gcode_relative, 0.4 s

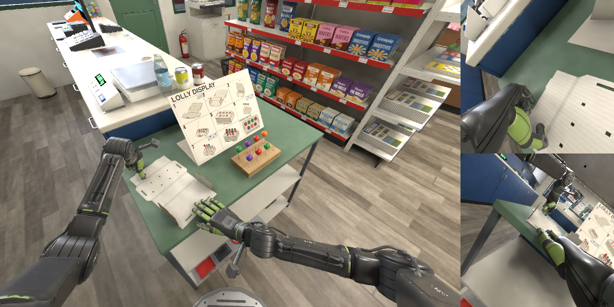R 357 63 731, 22 30 -93, 55 75 37, 30, tips 55 104 75, 27 143 97, 4 154 101, -18 145 97, -40 123 85. L 559 372 783, -15 -7 -99, -87 -46 16, 28, tips 16 -17 107, 16 -77 107, 6 -43 75, -10 -40 66, -22 -39 60. Base. Camera 99 1 1382, 70 2 -72, 2 -100 0

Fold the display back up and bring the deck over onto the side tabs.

T1 G91 G1 X-0.3 Y-0.1 Z0.2 A0.0 B0.0 C0.0 S15.3
T2 G91 G1 X0.5 Y-0.2 Z-1.9 A0.0 B0.0 C0.0 S28.3
